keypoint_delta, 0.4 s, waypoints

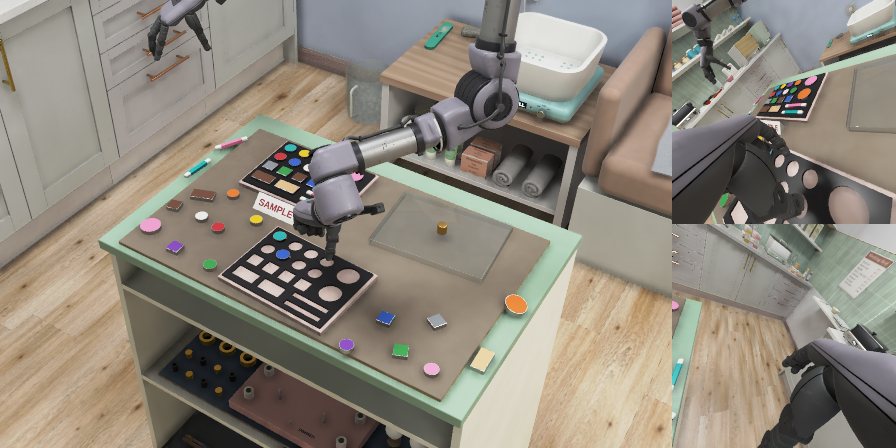R -353 1012 1794, 0 100 0, -96 0 -29, 96, tips 15 -12 123, 26 105 124, 5 106 125, -16 106 122, -40 102 103. L -21 1141 1273, -4 100 2, 34 3 -94, 33, tips 15 -14 124, 23 -79 126, 5 -44 73, -11 -40 65, -27 -38 59. Base. Camera 1222, 0 65 76, 100 0 0

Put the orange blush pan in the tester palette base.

R500500500500500500500500500 L656501459471500504494495519t500500500i500500500m500500500r500500500l500500500 B500500500
